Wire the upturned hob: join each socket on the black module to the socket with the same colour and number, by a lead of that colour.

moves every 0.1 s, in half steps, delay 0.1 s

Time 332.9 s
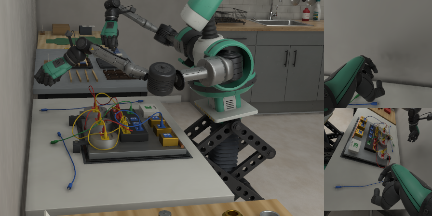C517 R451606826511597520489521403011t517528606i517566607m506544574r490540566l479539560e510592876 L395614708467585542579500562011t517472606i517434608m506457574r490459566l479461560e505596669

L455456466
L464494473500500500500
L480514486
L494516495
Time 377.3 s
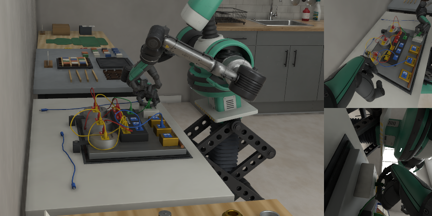C517 R495654760502558419597481488000t513538605i518558608m506545564r490543556l478542551e506612871 L497606646538590523586474457012t517472606i518434607m507456574r490460566l479461560e574591630

Rt504492501i499506499m500499507r500499506
Rt504490501i499509499r500499504l501498507
Rt503489502i499509500m500500502r500500502
R499500502t501495501i499505500m500500502r500500502l500500502
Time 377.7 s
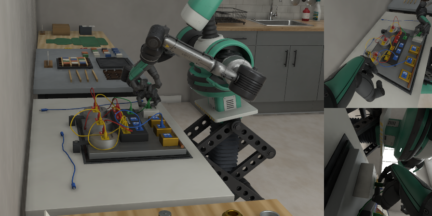C517 R495654760502558419597481488011t517529606i517565607m506544570r490541562l479539558e506612871 L497606647538590523586474457012t517472606i518434607m507456574r490460566l479461560e574591630

Rt500499500i500501500m500500504r500500502l500500501
R501498503t500501500i500499501r500500502
R503492508t500501500
R503484517i500499500r500499501
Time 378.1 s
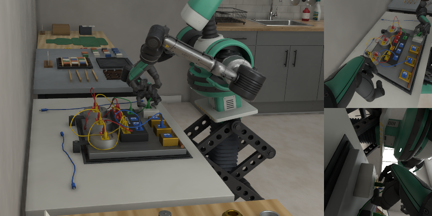C517 R495653761502558419597481488012t518528607i517566608m507544574r490541565l479539559e507611872 L497606647538590523586474457012t517472606i518434607m507456574r490460566l479461560e574591630

R504468531r500499501
R507452544502504501500
R507438544507520499500
R502432537513538497500
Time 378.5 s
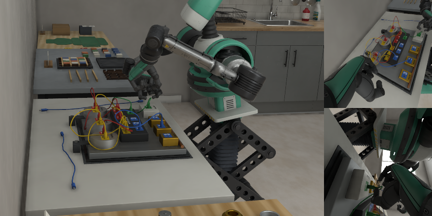C517 R495644769497560420597481482011t518528607i517566608m507544574r490540565l479539559e515599878 L497606647538590523586474457012t517472606i518434607m507456574r490460566l479461560e574591630

R482434522518552496500
R459442510522564493500e562434511
R436458506522570487500
R420470507522572484500
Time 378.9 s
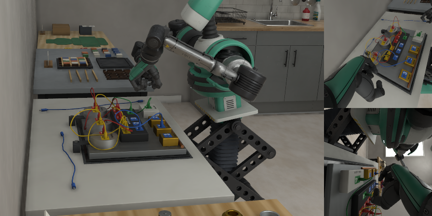C517 R487632773468573440578483439011t518528607i517566608m507544574r490540566l479539559e527584882 L497606646538590523586474457012t517472606i518434607m507456574r490460566l479461560e574592630

R415478508518572482500
R418484508514570480500
R420488507512568477500
R421492505510566476500
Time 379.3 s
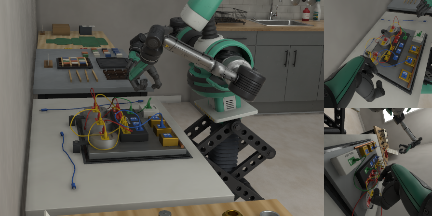C517 R469629775457585470535486407011t518528607i517566608m507544574r490540566l479539559e524584881 L497606647538590523586474457012t517472606i518434607m507456574r490460566l479461560e574591630

R418494508508568475500
R410496510505574473500e429618473
R404498512499580470500
R404502512495582470500
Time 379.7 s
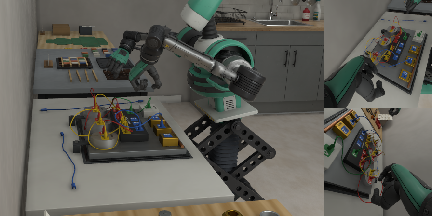C517 R450629778466594495480488403011t518528607i517566608m507544574r490540566l479539559e510605875 L497606647538590523586474457012t517472606i518434607m507456574r490460566l479461560e574591630

R405506510492580471500
R407508511489578472500
R409510512486578475500
R409514512482580478500
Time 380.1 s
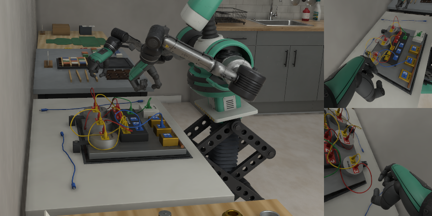C517 R431630781485599501428490431011t518528607i517566608m507544574r490540566l479539559e497616864 L497606647538590523586474457012t517472606i518434607m507456574r490460566l479461560e574591630

R409518512479580480500
R411520511477580484500
R413524512475580487500
R414528510473580491500
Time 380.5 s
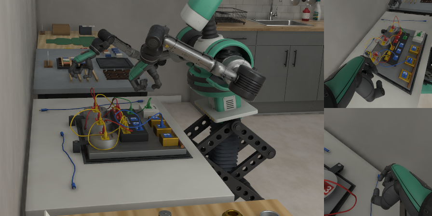C517 R413633783495599489402493484011t518528607i517566608m507544574r490540566l479539559e489621852 L497606647538590523586474457012t517472606i518434607m507456574r490460566l479461560e574591630

R417534509471580496500
R419540508470580501500
R424550508470580505500
R428556506473582509500
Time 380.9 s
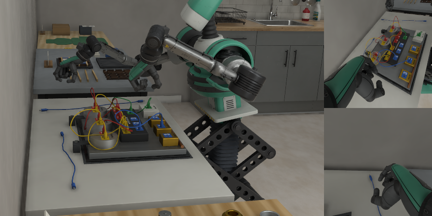C517 R395640784484595472409497542011t518528607i517566608m507544574r490540566l479539559e484627841 L497606647538590523586474457012t517472606i518434607m507456574r490460566l479461560e574591630

R435566505476582512500e486526435
R445576503478580516500e490524432
R456584502483568516500
R471588499489546512500
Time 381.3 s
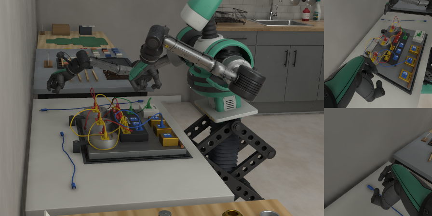C517 R381654785458587473446500584011t518528607i517566608m507544574r490540566l479539559e482632827 L497606647538590523586474457012t517472606i518434607m507456574r490460566l479461560e574591630

R485578499496526507500
R494558499499512502500
R500534500
hold
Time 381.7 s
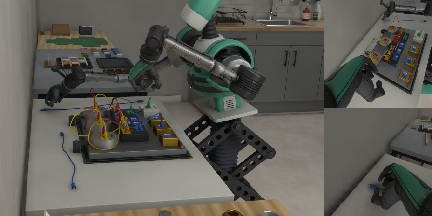C517 R378666786452585477456500590011t518528607i517566608m507544574r490540566l479539559e483635822 L497606647538590523586474457012t517472606i518434607m507456574r490460566l479461560e574591630

hold
R501500498
hold
R498502499
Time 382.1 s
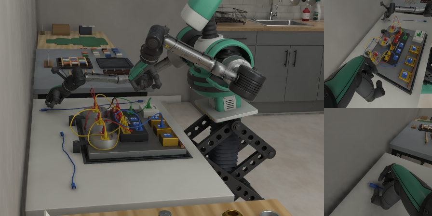C517 R379666785452585477456500590011t518528607i517566608m507544574r490540566l479539559e483635821 L497606647538590523586474457012t517472606i518434607m507456574r490460566l479461560e574591630

R496504500
R494506499500502500500
R492508498
R492508498500502500500
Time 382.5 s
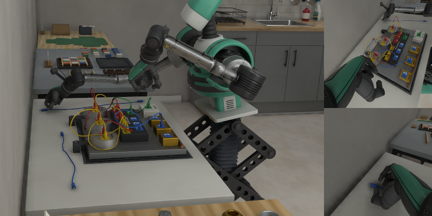C517 R377668785452585477457500590011t518528607i517566608m507544574r490540566l479539559e483635820 L497606647538590523586474457012t517472606i518434607m507456574r490460566l479461560e574591630

R494508499500504500500
R496508500
R498508499
R500510500
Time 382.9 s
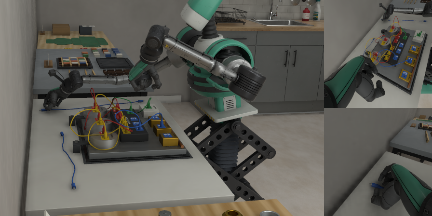C517 R376670785452585478459500591011t518528607i517566608m507544574r490540566l479539559e482634818 L497606647538590523586474457012t517472606i518434607m507456574r490460566l479461560e574591630

R500512500
R500510500
R500510500
R502510501
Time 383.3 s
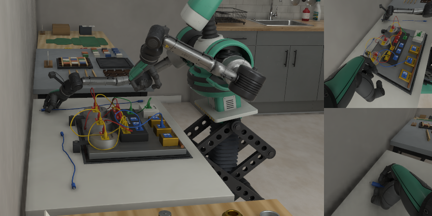C517 R376672785452585478459500591011t518528607i517566608m507544574r490540566l479539559e482635818 L497606647538590523586474457012t517472606i518434607m507456574r490460566l479461560e574591630

R502510501
R500498500r500500501
Rt499500500
hold
